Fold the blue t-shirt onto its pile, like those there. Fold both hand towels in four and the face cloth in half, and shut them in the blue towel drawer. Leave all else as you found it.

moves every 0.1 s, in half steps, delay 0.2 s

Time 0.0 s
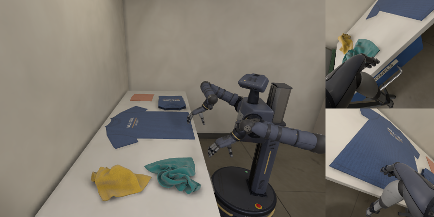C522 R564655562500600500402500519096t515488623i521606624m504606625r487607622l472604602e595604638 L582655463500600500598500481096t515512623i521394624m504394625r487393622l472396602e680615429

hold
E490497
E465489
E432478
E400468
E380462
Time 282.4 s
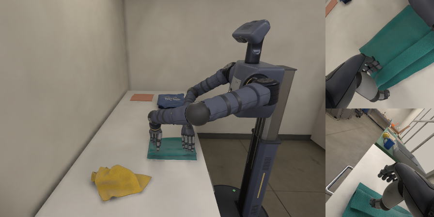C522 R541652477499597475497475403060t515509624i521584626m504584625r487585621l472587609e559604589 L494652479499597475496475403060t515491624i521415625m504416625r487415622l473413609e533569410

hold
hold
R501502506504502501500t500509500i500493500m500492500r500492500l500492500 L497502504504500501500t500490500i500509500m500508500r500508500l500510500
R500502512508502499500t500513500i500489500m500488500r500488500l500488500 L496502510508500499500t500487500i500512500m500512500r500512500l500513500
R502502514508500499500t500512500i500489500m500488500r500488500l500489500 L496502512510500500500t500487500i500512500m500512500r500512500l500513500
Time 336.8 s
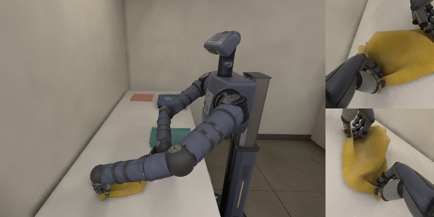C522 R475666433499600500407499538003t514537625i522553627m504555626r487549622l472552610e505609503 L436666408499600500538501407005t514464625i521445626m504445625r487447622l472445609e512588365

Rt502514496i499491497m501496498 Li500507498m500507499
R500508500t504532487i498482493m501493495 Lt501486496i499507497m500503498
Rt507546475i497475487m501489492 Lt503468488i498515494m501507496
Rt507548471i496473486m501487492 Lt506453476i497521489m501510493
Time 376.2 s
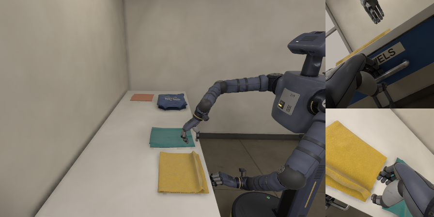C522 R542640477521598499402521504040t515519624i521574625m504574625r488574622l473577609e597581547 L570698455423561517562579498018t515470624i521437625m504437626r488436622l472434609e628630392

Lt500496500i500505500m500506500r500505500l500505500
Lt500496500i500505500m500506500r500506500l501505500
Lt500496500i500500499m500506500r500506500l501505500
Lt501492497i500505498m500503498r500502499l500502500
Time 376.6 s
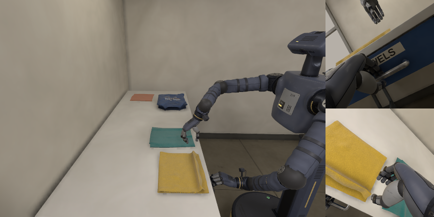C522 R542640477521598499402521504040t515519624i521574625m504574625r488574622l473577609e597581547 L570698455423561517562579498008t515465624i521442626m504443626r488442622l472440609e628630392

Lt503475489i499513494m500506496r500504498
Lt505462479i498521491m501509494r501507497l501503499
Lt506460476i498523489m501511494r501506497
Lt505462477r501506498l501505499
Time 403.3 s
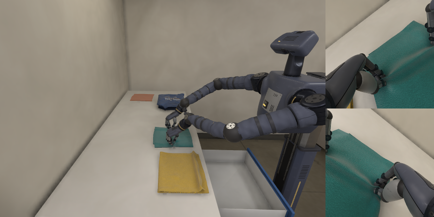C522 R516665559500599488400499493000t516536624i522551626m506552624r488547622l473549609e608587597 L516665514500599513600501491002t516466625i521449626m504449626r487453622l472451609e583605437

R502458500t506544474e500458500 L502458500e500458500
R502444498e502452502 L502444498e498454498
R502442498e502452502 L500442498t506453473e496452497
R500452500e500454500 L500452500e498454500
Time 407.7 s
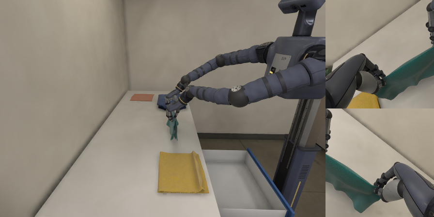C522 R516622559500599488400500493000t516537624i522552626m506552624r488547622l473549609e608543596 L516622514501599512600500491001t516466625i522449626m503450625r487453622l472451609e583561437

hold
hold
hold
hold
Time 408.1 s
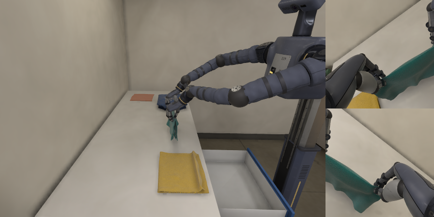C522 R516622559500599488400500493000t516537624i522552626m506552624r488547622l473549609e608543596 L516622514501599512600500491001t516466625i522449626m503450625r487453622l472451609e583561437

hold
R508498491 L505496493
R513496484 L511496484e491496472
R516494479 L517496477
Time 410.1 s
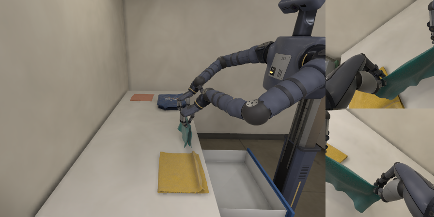C522 R537618531501599487400500495000t516537624i522552626m506552624r488547622l473549609e612547598 L537618485500599513600501492001t516466625i522449626m503449625r487453622l472451609e585565399

R537500448 L535502448e517494444
R540500443 L536500442
R541500439 L541500439
R543500435 L541500435
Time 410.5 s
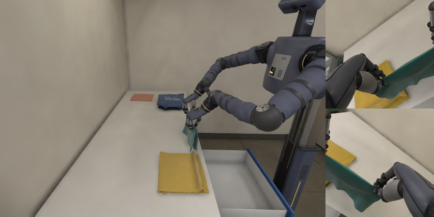C522 R545618520501599488400500495000t516537624i522552626m506552624r488547622l473549609e610550595 L544619474500599513600501492001t516466625i522449626m503449625r487453622l472451609e590564387

R544500433 L542502433
R544502431 L544502433e538484434
R546502432e473528460 L544502431
R548502432e474528458 L544502431
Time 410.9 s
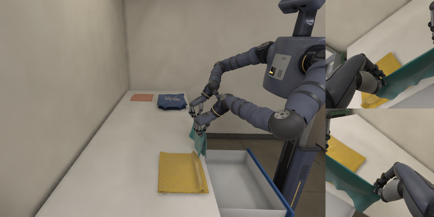C522 R553618507500599488400500495000t516537624i522552626m506552624r488547622l473549609e607555591 L552619462500599513600501492001t516466625i522449626m503450625r487453622l472451609e596564376

R548502434e476532455 L545504436
R547504438e481534453 L545504439
R546504442e483532454 L546504442
R547504448 L547504446
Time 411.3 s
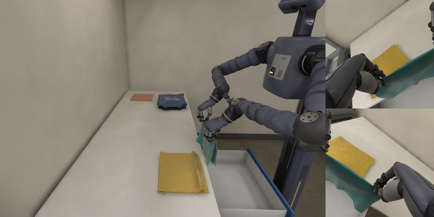C522 R565619491501599488400500495000t516537624i522552626m506552624r488547622l473549609e601564579 L563619446500599513600501492001t516466625i522449626m503449625r487453622l472451609e608559360

R549508450 L547506450
R549512450 L546512452
R549516450 L548516452
R548520452 L548522452
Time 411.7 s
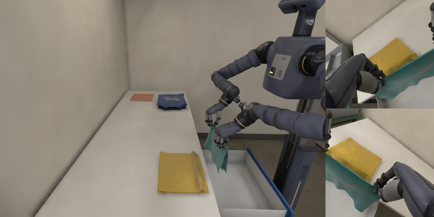C522 R575621480501599488400500495000t516537624i522552626m506552624r488547622l473549609e599571569 L573621435501599513600501491001t516466625i522449626m503449625r487453622l472451609e620554350

R545522458e501530453 L547522456
R529514475e500516471 L530514473
R510504492
hold
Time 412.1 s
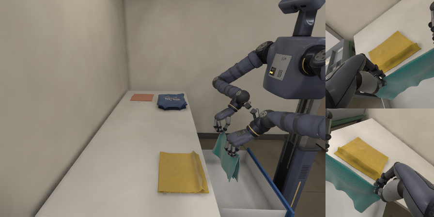C522 R584625472500599488400500495000t516537624i522552626m506552624r488547622l473549609e599577560 L582625426501599513600501491001t516466625i522449626m503449625r487453622l472451609e629550345

L498500502
hold
hold
hold
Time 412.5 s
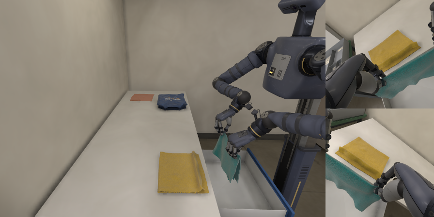C522 R583625472501599488400500495000t516537624i522552626m506552624r488547622l473549609e599577560 L582625426501599513600500491001t516466625i522449626m503449625r487453622l472451609e630550344

L500500498
hold
hold
hold
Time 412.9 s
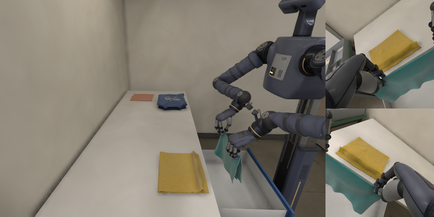C522 R584625472501599488400500495000t516537624i522552626m506552624r488547622l473549609e599577560 L582625426501599513600500491001t516466625i522449626m503449625r487453622l472451609e630550344

hold
hold
R520512483 L520512483
R539524469 L539524469
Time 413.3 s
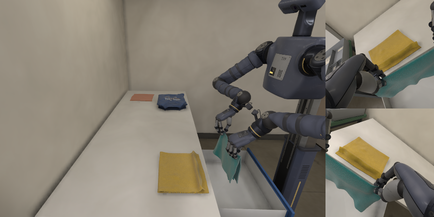C522 R584625472501599488400500495000t516537624i522552626m506552624r488547622l473549609e599577560 L582625426501599513600500492001t516466625i522449626m503449625r487453622l472451609e630550344

R548528465 L546528464
R543526470 L543528468500502500500
R537526479e512518472 L537526477
R531526486 L531526486
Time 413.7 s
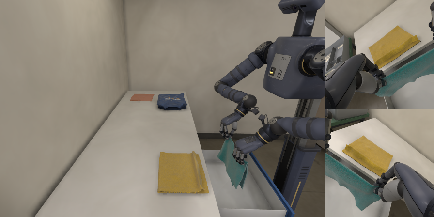C522 R591630466501599488400500495000t516537624i522552626m506552624r488547622l473549609e601582554 L589630420501599512600500491001t516466625i522449626m503449625r487453622l472451609e635548342

R528526491 L529526489
R528524493 L528524491
R528524493 L528522493
R526524493500500502500 L526524493
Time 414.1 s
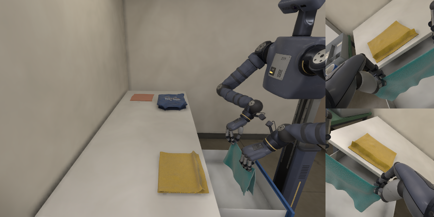C522 R598636462501599488400500495000t516537624i522552626m506552624r488547622l473549609e605587549 L597636416501599512600500491001t516466625i522449626m503450625r487453622l472451609e640547341

R524524494 L524524494500500502500
R521524496 L521524496
R519524496500500502500e508508489 L519524496
R517522497 L517522495500500502500
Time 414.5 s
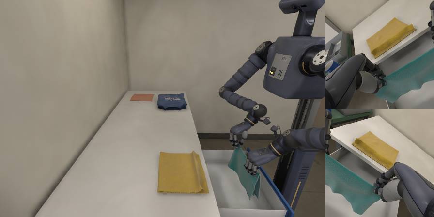C522 R604641461500599487400499495000t516537624i522552626m506552624r488547622l473549609e609590547 L602641415500599512600501491001t516466625i522449626m503450625r487453622l472451609e642549341

R515520497502500502500 L515522495
R515520499 L515522497500500502500e497510504
R513520498500500502500 L513520498
R510518500 L508518500500500502500
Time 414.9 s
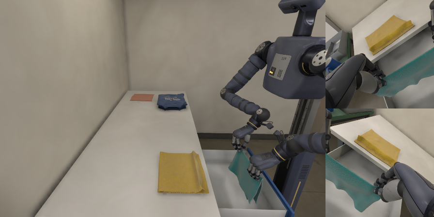C522 R607646460498599488400497495000t516537624i522552626m506552624r488547622l473549609e611592545 L605646414499599512600503491001t516466625i522449626m503450625r487453622l472451609e642551342

R506518501 L506516501
R506516501500500502500 L506516501500500502500
R506516499 L506516499
R506514499 L506516499
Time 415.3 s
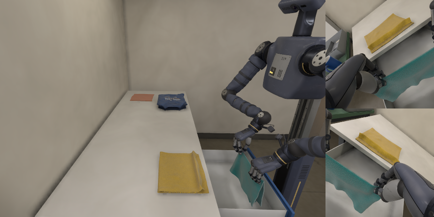C522 R608649460497599488400497495000t516537624i522552626m506552624r488547622l473549609e612593545 L607650414497599512600504491001t516466625i522449626m503449625r487453622l472451609e642553343

R504514501502500502500m499489495 L504514499502500502500
R504514501 L504512501
R504514501 L504512501500500502500
R504512501500500502500t506544474i496471485 L502512500
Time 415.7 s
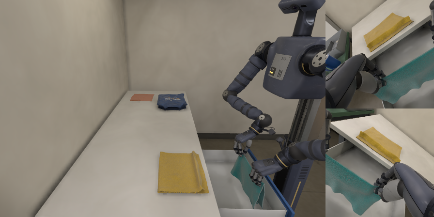C522 R609653460495599488400495495000t515537624i522552626m503551624r488547622l473549609e615594544 L608653414496599513599505491001t516466625i522449626m503449625r487453622l472451609e643556344

R504512501e498500498 L502512500500500502500
R504510501 L502512498
R500510500500500502500 L504510499
R502510500 L502510500500500502500
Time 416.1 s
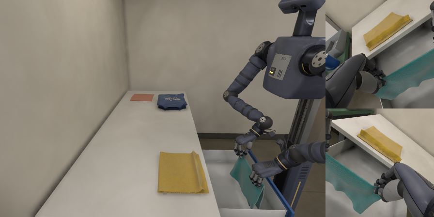C522 R610655460494599488400494495000t515537624i522552626m503551624r488547622l473549609e615595544 L608656414495599512599507491001t516465625i522449626m503449625r487453622l472451609e643558344

R502510500 L502508500
R502508500500500502500 L502508500
R502508500 L500508500500500502500
R502508500 L500508500
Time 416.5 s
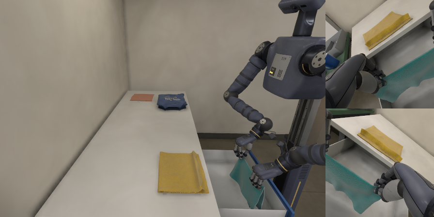C522 R610658460493599488400492495000t515537624i522552626m503551624r488547622l473549609e616595543 L609658414494599512599508491001t516465625i522449626m503449625r487453622l472451609e643560345

R500506500 L500506498
R500506500500500502500 L502506498
hold
hold
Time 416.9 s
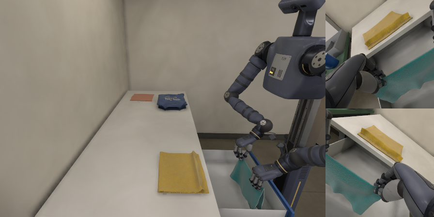C522 R610659460492599488400492495000t515537624i522552626m503551624r488547622l473549609e617596543 L609660414493599512599508491001t516465625i522449626m503449625r487453622l472451609e643561346

hold
hold
hold
L498500502
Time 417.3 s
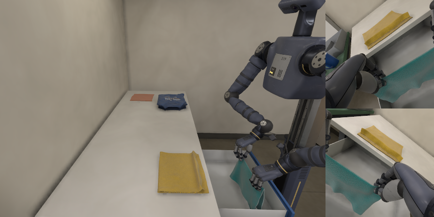C522 R611659460492599488400491495000t515537624i522552626m503551624r488547622l473549609e617596543 L609660414493599512599508491001t516465625i522449626m503449625r487453622l472451609e643561346

hold
L500498502
hold
hold
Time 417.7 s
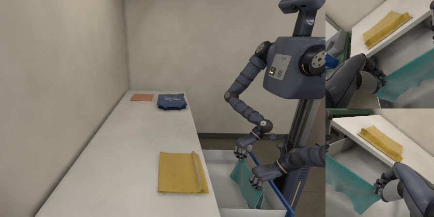C522 R611659460492599488400491495000t515537624i522552626m503551624r488547622l473549609e617596543 L609660414493599512599508491001t516465625i522449626m503449625r487453622l472451609e643561346

hold
hold
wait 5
R495508503502498502500 L495508503502500502500
R489516504 L489516504501500504500
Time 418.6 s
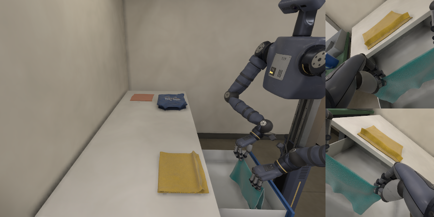C522 R611659460492599488400491495000t515537624i522552626m503551624r488547622l473549609e617596543 L609660414493599512599508491001t516465625i522449626m503449625r487453622l472451609e643561346

R483520505501500504500 L485522505501500506500
R480522506501500506500 L481524504499500506500e487520514
R478528506501500506500 L476526506499500506500
R473530505501500506500e495498493 L473526505501498506500
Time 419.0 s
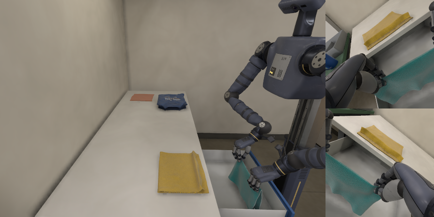C522 R608663461489599489401489495000t515537624i522552626m503551624r488547622l473549609e617596543 L606663415489599513599512491001t516465625i522449626m503449625r487453622l472451609e642565348

R469530502501500506500e492498490 L471530502500498508500
R465532501500500508500e494498489 L467532502500500508500
R461534502500500508500 L461534500500500508500
R457534502500500510500 L457534502500500508500
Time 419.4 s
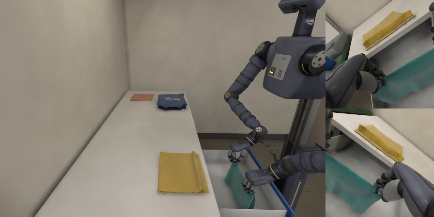C522 R602669462485598489401484494000t515537624i522552626m503551624r488547622l473549609e616596540 L600670416484598513598517492001t516465625i522448626m503449626r487453622l472451609e640570352

R457536502498500510500 L455536503500500510500
R457538502500500508500 L453536503500500510500
R456540504500500508500 L455540501500500510500
R457540502500500510500e500502471 L455540499500500510500
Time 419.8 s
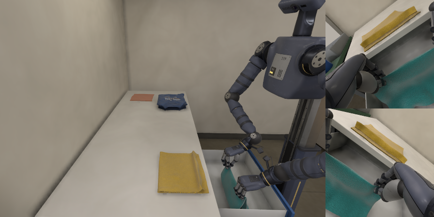C522 R592677462478597489403477495000t515538624i522552626m503551624r488547622l473549609e616596537 L590677416478597513597524492001t516465625i522448626m503449626r487453622l472451609e637577358

R457540502500500510500 L459540500500500508500
R457536502500498508500 L459536502500500508500e480528539
R461536502500500508500 L461534502498500508500e480526541
R463532501500500508500 L463534501498498508500e484526540
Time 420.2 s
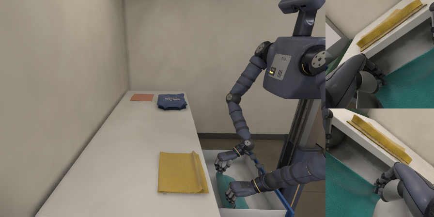C522 R582686462471595489405471494000t515538624i522552626m503551624r488547622l473549609e617597530 L581686416471595514595530492001t516464625i522448626m503449626r487453622l472451609e634584366

R467528500500500508500 L467532502500498508500
R471526502501500506500e525510466 L469526500501500506500
R475524501499500506500e531510467 L473522501499500506500
R479520502499500504500m502489494e527508469 L477520502
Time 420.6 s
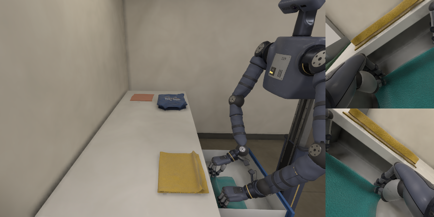C522 R574693462466593489407465494000t515538624i522552626m503551624r488547622l473549609e621598522 L573693417466593514593535492001t516464625i522448626m503449626r487453622l472451609e631589374

R487510502 L489512502500500502500
hold
Ri496470484
L500500500
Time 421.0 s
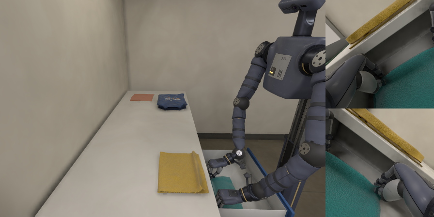C522 R571696463464593489407463494000t515538624i522552626m502551624r488547622l473549609e624599518 L569696417464592514592538492001t516464625i522448626m503449626r487453622l472451609e629591378

Rt506543476i496471485m503490495 Lt505455475
Rt504532485i497481491m503495497r499505500l499505501 Lt503466483i497520490m502507495r500495500l499495500
Rt501508497i499499498m502506500r499510501l498511501 Lt500490496i499499499m501494499r499485501l498485501
Rt499490500i499513500m502514501r500517500l499518501 Lt499508500i499492499m501487500r500483500l499479501
Rt498486500i498513498m501515500l500517500 Lt499511500i499486499m500486499r501489499l501485500
Rt499485500i498512497m501513500r501509499l501510499 Lt499513500i499487498m500488499r501492499
